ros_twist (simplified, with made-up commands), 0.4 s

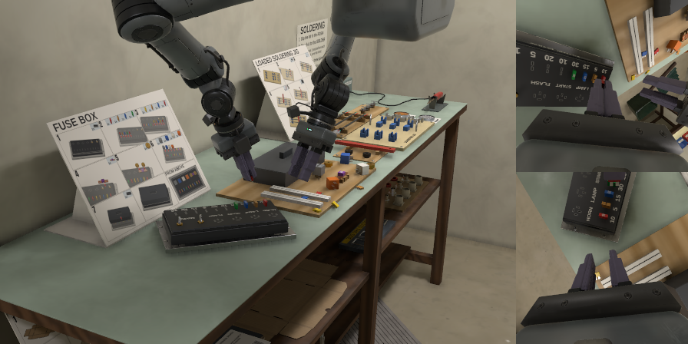R 218 -37 110, 19 42 -89, 93 -36 3, 27. L 302 67 128, -17 -35 -92, -54 -75 38, 5. Base. Camera -436 1377 649, 45 -83 -33, -88 -48 1

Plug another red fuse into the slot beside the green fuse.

right_twist: {linear: {x: -0.073, y: -0.042, z: -0.090}, angular: {x: -0.78, y: 0.31, z: 0.21}}
right_gripper: {position: 0.027}
left_twist: {linear: {x: 0.072, y: 0.099, z: -0.082}, angular: {x: 0.70, y: -0.43, z: -0.36}}
left_gripper: {position: 0.000}
cmd_vel: {linear: {x: 0.000, y: 0.000}, angular: {z: 0.000}}
